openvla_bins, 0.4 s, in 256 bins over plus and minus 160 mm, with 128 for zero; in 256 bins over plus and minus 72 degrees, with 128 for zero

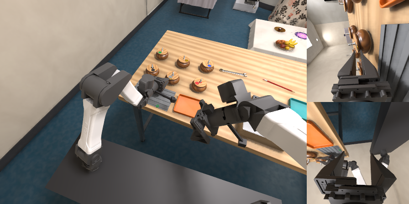R 168 114 544, -61 28 74, -49 59 -64, 75. L 81 -121 797, 47 -56 69, -13 73 67, 15. Camera 1495, 0 -56 -83

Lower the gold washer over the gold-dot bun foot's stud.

128 128 128 128 128 128 255 129 125 127 129 129 127 49
